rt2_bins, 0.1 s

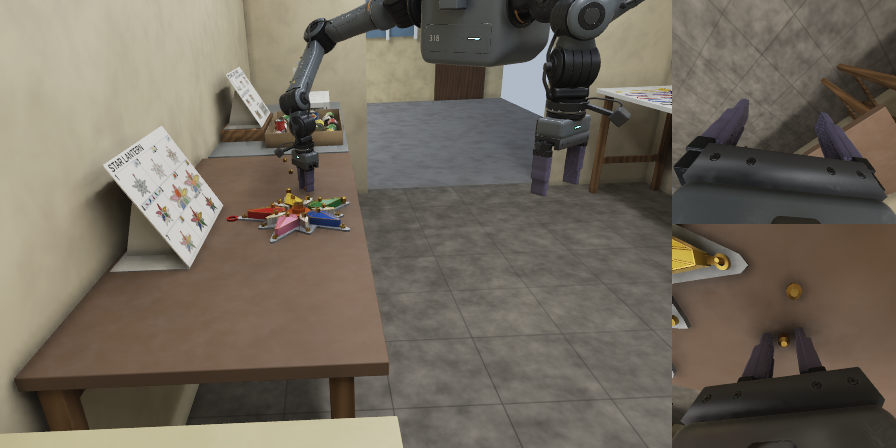R 307 -431 15, 0 0 -100, -2 -100 0, 32. L 300 450 244, 0 0 -100, 100 0 0, 94. Base. Camera 1136 923 545, -53 -75 -39, -81 58 -4

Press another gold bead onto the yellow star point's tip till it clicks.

0 128 128 128 128 127 128 255 128 128 128 128 128 128 0 128 128 128
